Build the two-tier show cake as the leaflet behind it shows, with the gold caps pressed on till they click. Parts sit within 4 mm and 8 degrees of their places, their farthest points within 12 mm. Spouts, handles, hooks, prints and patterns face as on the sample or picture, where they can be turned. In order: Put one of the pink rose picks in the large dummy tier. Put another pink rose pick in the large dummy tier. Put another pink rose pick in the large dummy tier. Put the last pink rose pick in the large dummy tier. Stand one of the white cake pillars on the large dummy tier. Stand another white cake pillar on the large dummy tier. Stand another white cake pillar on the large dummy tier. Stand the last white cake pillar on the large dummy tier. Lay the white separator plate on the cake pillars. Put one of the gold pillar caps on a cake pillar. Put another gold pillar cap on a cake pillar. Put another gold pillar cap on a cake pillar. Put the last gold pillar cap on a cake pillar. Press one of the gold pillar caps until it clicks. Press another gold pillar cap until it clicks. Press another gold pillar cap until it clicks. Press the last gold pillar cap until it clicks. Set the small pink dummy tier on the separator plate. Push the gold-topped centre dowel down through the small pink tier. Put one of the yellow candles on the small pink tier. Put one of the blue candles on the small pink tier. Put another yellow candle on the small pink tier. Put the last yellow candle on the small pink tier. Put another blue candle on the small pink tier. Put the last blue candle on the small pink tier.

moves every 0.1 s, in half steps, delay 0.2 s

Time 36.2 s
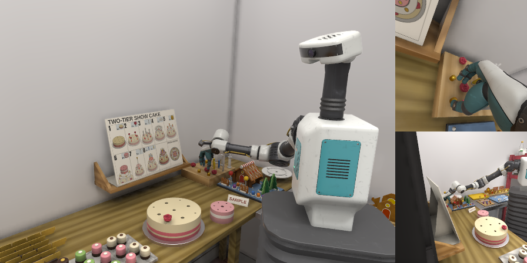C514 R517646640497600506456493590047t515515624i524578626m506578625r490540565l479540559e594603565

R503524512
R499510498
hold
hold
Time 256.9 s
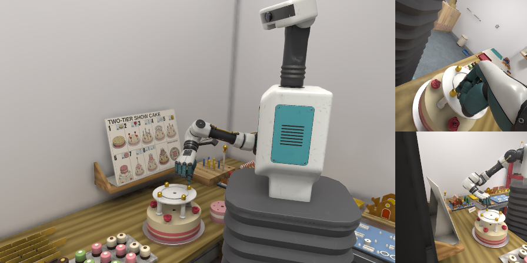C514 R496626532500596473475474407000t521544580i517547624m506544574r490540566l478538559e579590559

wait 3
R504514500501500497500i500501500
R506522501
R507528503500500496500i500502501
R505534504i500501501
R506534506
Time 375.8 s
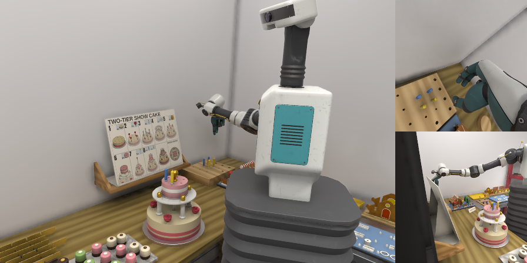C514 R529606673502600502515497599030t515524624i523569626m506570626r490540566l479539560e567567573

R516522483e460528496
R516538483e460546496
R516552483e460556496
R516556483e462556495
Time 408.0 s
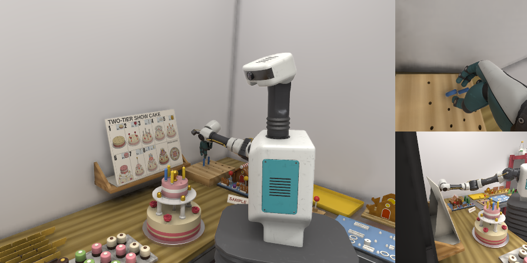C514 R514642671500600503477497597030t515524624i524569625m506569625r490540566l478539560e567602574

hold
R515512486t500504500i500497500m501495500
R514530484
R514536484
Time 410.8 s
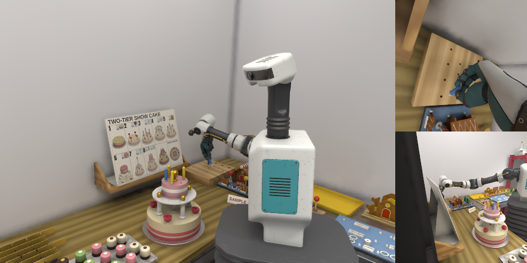C514 R520637645539590479463537585000t514539623i524559625m506549623r490541557l478540552e569599575

R477462420483462496500r500502499l500501499
R471462422484460501500
R470464425486460504500
R467464427486460508500
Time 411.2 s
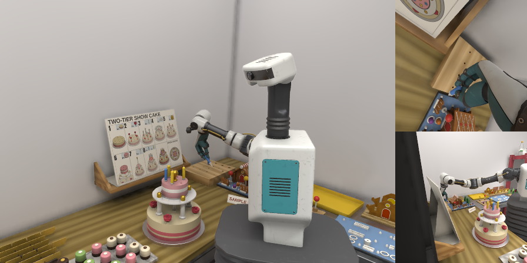C514 R515630631549585480445548569000t514539623i523559625m506548623r490543556l478542551e569598576

R465468428489460509500
R466466429490460511500
R463470429491460512500
R463470429490460513500t502507498m500500501
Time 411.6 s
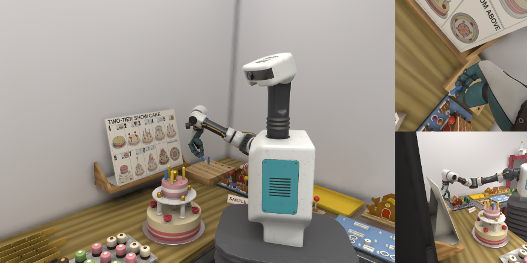C514 R507623619550586486427550548000t514539623i523559625m506548623r490543556l478542551e568597576

R462472427491460515500t502506499
R465472428491462515500t502505499i499493498m500501501
R467472427492462517500
R468472426492462517500t502507497
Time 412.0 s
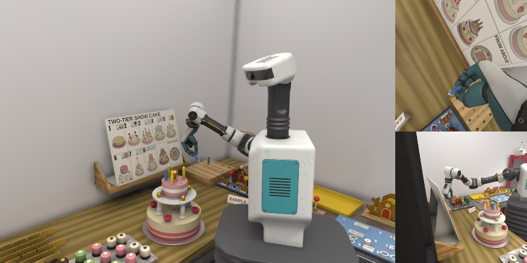C514 R498618606545589494414545524000t515538624i523559625m506548624r490543556l478542551e566597576

R468474426492460517500t502509497i499492497m500499499
R467474424491460515500t502510497i498491497
R469474423491460515500t502505498i499493497m500501500
R471476419491462515500i498493498m500501501
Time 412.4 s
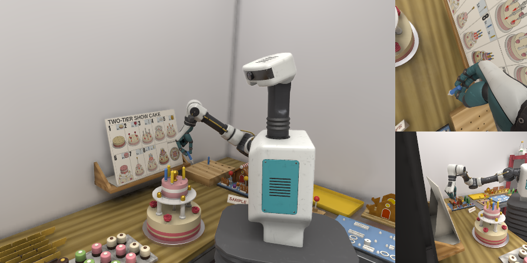C514 R492614595538593499407538501000t515539623i524559625m506548624r490543556l478542551e565597576

R476474419492462517500t502506498
R480474418492462517500
R482474417492460517500
R485476418491460515500
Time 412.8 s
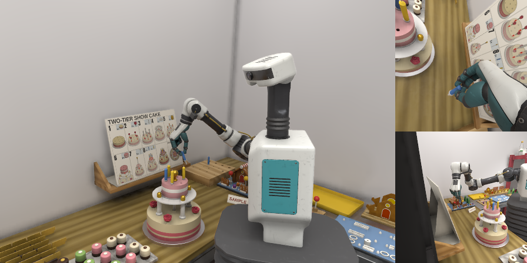C514 R486608579527596503408526472000t515538623i523559625m506548624r490543556l478542551e560599575

R486476417491460515500t502506498
R489476417491462515500
R493476415492462514500
R496476418491460512500
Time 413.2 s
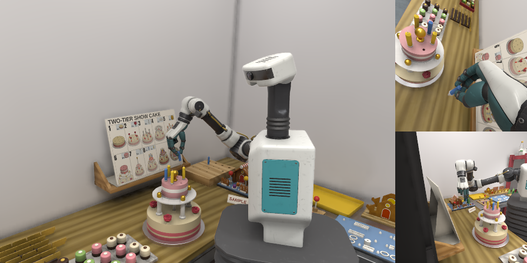C514 R482604564516599503416515448000t515538623i523559625m506549624r490543556l478542551e557601574

R499478418491460512500
R502480419491458512500
R506482421493458511500
R509484424493458511500
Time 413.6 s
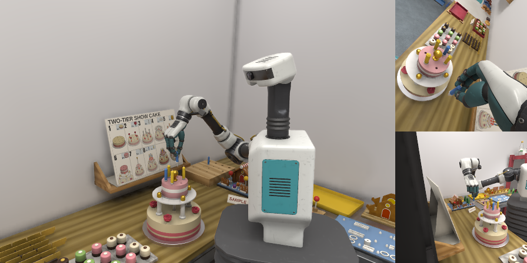C514 R482600551508600501429507430000t515538623i523559625m506548624r490543556l478542551e552603572

R512488427495460510500
R514494431496460509500
R514504442497466507500
R512518458498474504500
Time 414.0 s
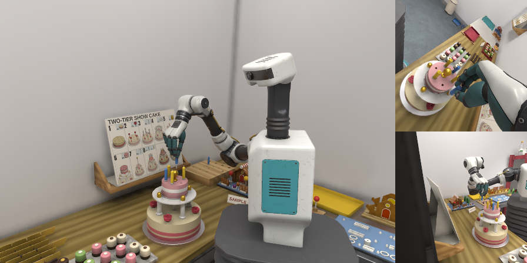C514 R484597536500600499453499412000t515538623i523559625m506548624r490543556l478542551e545606569

R509522476499484503500
R504516488
hold
hold
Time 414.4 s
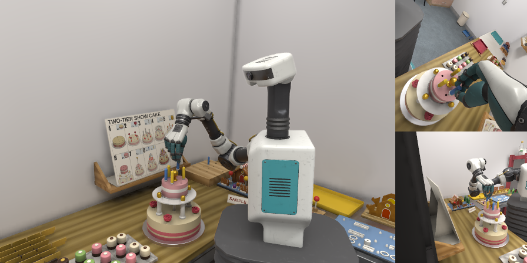C514 R485600531498600498465497406000t515538623i523559625m506548624r490543556l478542551e544609567

R494508499493500493500
R492512502485500488500
R492512502485500488500
hold
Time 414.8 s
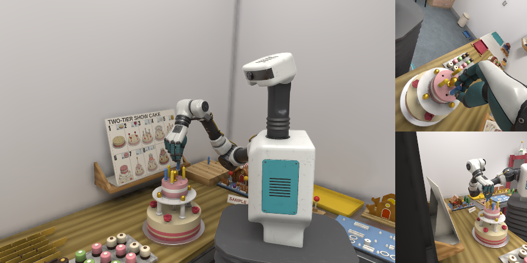C514 R484602531502600494465495406000t515538623i523559625m506548624r490543556l478542551e544610567

hold
hold
hold
hold
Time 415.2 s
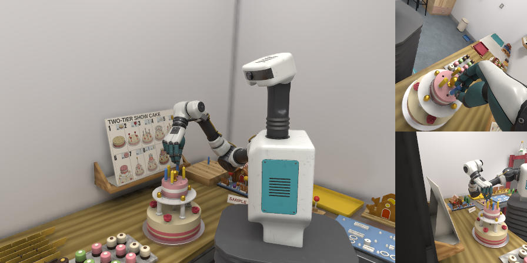C514 R484602531504599490465492407000t515538623i523559625m506548624r490543556l478542551e544611567

R498502497
hold
hold
hold
R499504494502500499500
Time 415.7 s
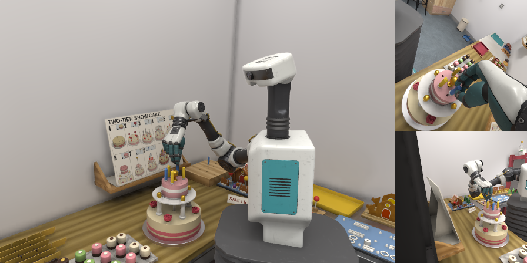C514 R484603532504599490465492407000t515538623i523559625m506548624r490543556l478542551e544611566

R498508492
R496512490501500497500t502505499m500502501
R499516494
R500526496502500499500t502506498i499492497m500501500
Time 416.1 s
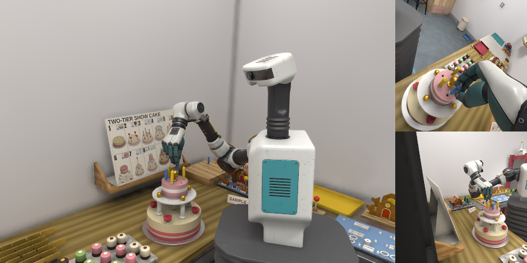C514 R483603531505599491465493407000t515538623i523559625m506548624r490543556l478542551e543612565

R501530497t502508498m500499500
R502528496t502506498i499494497m501500500
R502524496t502507498i499493498
Rt502508497i498492497m500499499
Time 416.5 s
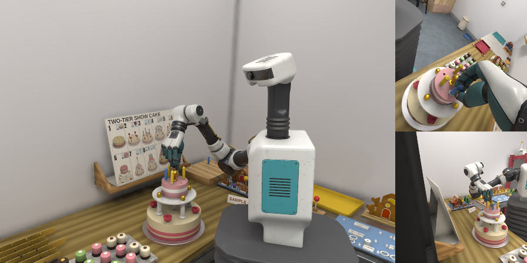C514 R483607531505599491465494407001t515538624i524558625m506549625r490543556l478542551e544614565

R500508496t502509497
hold
Rt502509497i498491497m500499500
hold
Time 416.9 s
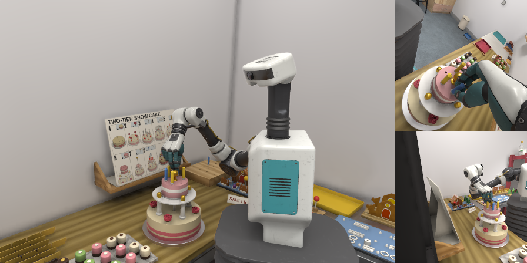C514 R483610531505600492464494407000t515538623i524558625m506549624r490543556l478542551e546615565

Rt501505499i499495499
R502502496t500499500i500499500m500500499
R503498498t500498500i500502500m500503500
R505494497501500502500t500496500i500504500m500505500
R506488494503500505500t500493500i500507500m500514501r500499502l500499501
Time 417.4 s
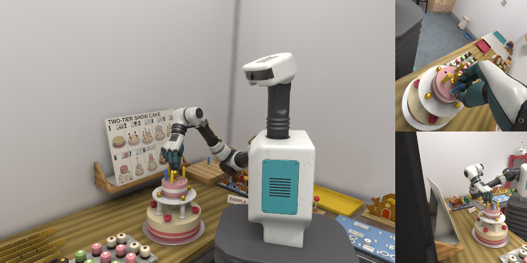C514 R483610531505600492464494407001t515537624i524559626m506549624r490543556l478542551e546615565

R506486494507500507500i500507500m500515501r500496503l501498505
R506484494507500507500i500502500m500510501r500498506l500499504
R505488492505500509500t500498501i500498500r500499504l501498504
R503490493504500507500r500500503l501499504
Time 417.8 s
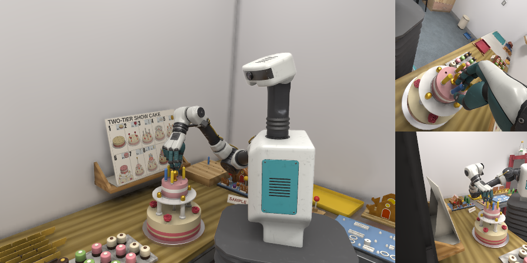C514 R484608531503600493465495407016t515532624i524566626m506560625r490542557l478541552e547613566

Rr500501504l501499504
Rl500501503
Rr499500503l500500502
Rl500500501
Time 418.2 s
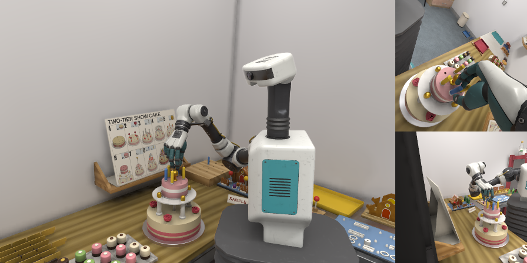C514 R485606531498600496465496407019t515530625i524564626m506564625r490540562l479539558e548611568

Rr500499501
R500502493r500500501
hold
hold
R501500494
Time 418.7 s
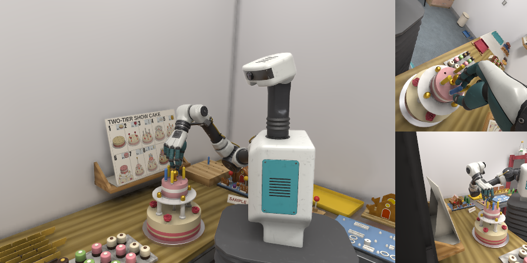C514 R485606531498600496465496407019t515530625i524564626m506564625r490540566l479539560e548611567

hold
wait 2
Rt500506500i500495500m500495500
hold
Rt500506500i500494500m500495500
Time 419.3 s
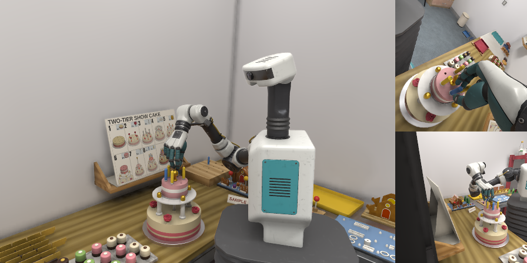C514 R485606531498600496465496407019t515530625i524564626m506564625r490540566l479539560e549611568

Rt500506500i500494500m500495500
Rt500505500i500494500m500495500
Rt500502500i500494500m500495500
Rt501505498i499498499m500499499
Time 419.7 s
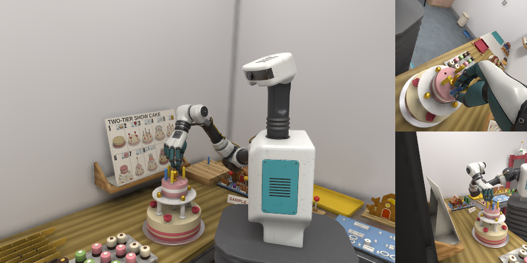C514 R485606531498600496465496407006t515536625i524557626m506558626r490540566l479539560e549611568

Rt501511496i498496498m500497498r500500498l500500498
Rt502517494i498495497m500495497r500500497l501500497
Ri498493497m500494496
Ri499492497m499492497r500500497l501501497
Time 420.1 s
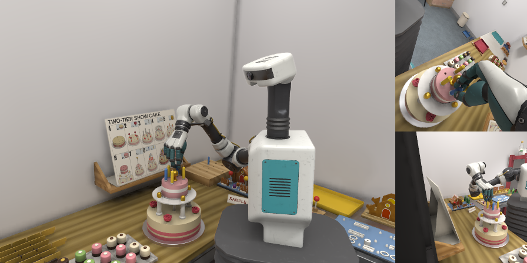C514 R485606531498600496465496407004t515538625i524555626m506557625r490540565l478539559e549611568

Rr500500497
Rm499492497l501500498
Rr500500497l500500498
hold
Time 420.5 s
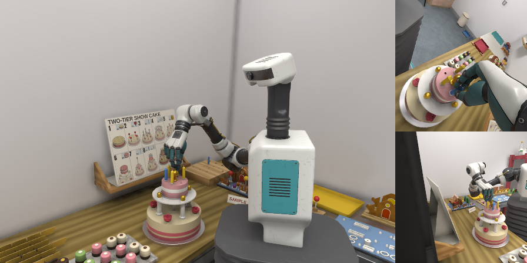C514 R485606531498600496465496407002t515539624i524554625m506557625r490540562l479540556e549611568

Rr500501497l500500498
R500504496
R500508496r500501498l500501498
R501512494
R501514494
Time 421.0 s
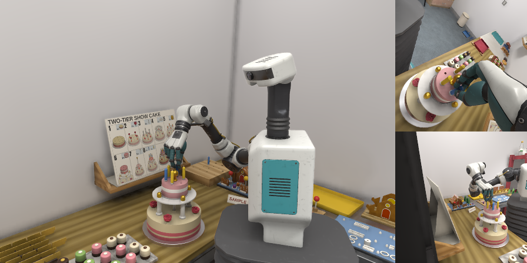C514 R485607531498600496465496407001t515539624i525554625m505556625r490541557l479540552e549611568

R500512496t501514495r500501499l500501499
hold
hold
hold
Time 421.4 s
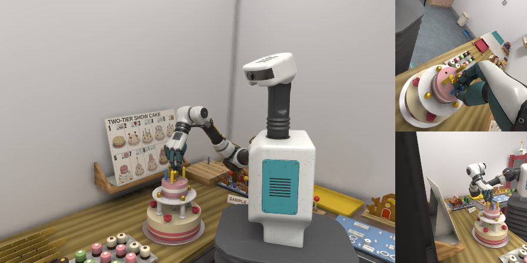C514 R485608531498600496465496407001t515539624i525554625m505556625r490542556l478541551e550612568

R500510496
R500512496
hold
R500512496
hold
